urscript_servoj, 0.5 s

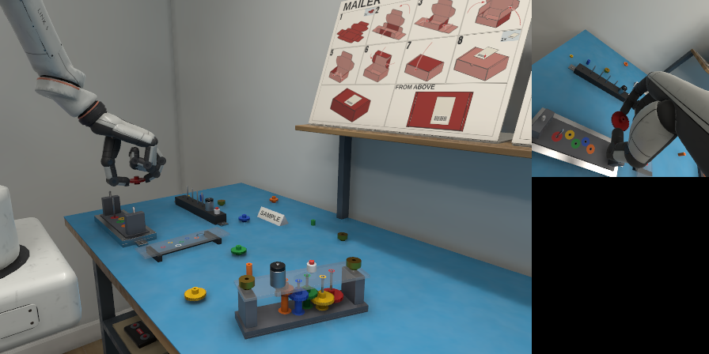R joints -56 9 130 -76 45 102, 426 332 122, 5 -1 -100, 99 -10 5, 19, tips 24 39 154, 24 93 156, 9 64 89, -15 61 79, -32 60 72. Torso joints 528. Base. Camera 93 -605 361, 61 76 -23, 78 -62 -1
servoj([-0.9807, 0.1588, 2.2714, -1.3299, 0.7938, 1.7717])
rq_move(220)
set_thumb([0.024, 0.039, 0.154])
set_index([0.024, 0.093, 0.156])
set_middle([0.009, 0.064, 0.089])
set_ring([-0.015, 0.061, 0.079])
set_little([-0.032, 0.060, 0.072])
set_torso([0.528])
set_base([0.000, 0.000, 0.0000])

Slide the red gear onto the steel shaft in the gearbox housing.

servoj([-1.1311, 0.2899, 2.1505, -1.3194, 0.8143, 1.8070])
rq_move(249)
set_thumb([0.025, 0.045, 0.152])
set_index([0.025, 0.087, 0.154])
set_middle([0.009, 0.063, 0.089])
set_little([-0.031, 0.060, 0.072])
set_base([0.000, 0.000, 0.0001])
